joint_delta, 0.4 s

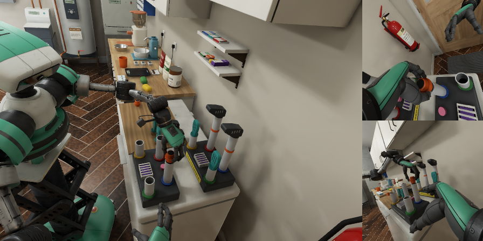R joints 47 42 -19 50 128 -95 -38, 516 -286 178, -35 82 -45, 71 55 45, 96, tips 15 -12 123, 21 106 124, 4 106 125, -13 107 122, -28 104 102. L joints 84 18 -66 82 65 -74 20, 571 -44 234, 0 0 -100, -77 63 0, 38, tips 16 -18 124, 24 -70 125, 6 -72 125, -10 -43 56, -22 -42 51. Torso joints 296. Base. Camera 551 -626 857, 6 80 -60, 99 2 12

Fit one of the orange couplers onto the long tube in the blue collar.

R500500500499500500500500t500500500 L490502496504493509502485t501482497i499508498m500509498r500500500l500500500 B500500500
